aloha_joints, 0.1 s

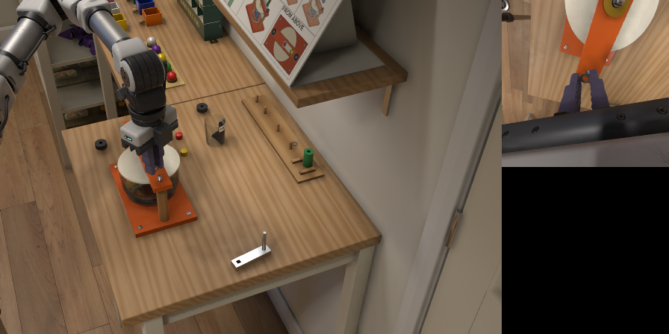R joints -54 105 77 135 71 88 -22, 556 -92 170, 0 0 -100, 86 51 0, 14. Torso joints 663. Base. Camera 344 -1037 1028, 30 68 -67, 92 -40 2
[-0.946, 1.826, 1.352, 2.348, 1.240, 1.538, -0.390, 0.13, 0.663, 0.000, 0.000, 0.000]

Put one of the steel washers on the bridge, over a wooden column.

[-0.941, 1.824, 1.360, 2.343, 1.246, 1.536, -0.389, 0.09, 0.663, 0.000, 0.000, 0.000]
